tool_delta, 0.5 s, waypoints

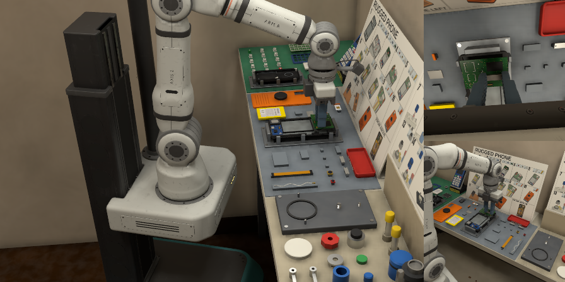R 229 874 1418, -1 100 0, 4 0 -100, 23. Camera 930, -3 55 84, 100 6 0

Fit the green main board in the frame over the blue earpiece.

R502499505500500500490
